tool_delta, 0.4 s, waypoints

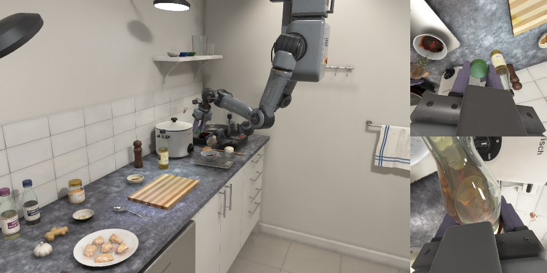R 45 620 2023, -72 53 45, -51 -84 18, 68. L -35 453 1704, -26 95 16, -86 -16 -49, 31. Base. Camera 708, 0 28 96, 100 -1 0

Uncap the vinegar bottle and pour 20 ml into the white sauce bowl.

R500502499500499500490 L500500500500500500469 B500500500
